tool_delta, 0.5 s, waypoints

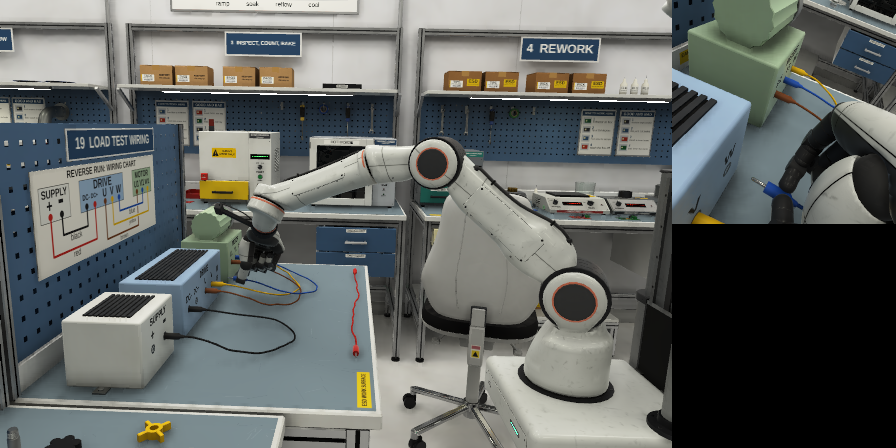R -246 422 1326, -29 96 1, 3 0 100, 0, tips 25 54 154, 26 79 156, 9 64 88, -14 61 79, -31 59 72. Base. Camera 467, 0 19 98, 100 -2 0

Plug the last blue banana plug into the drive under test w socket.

R510501501501496497500t504511494i502491496m500500500r499500500l500500500 B500500500
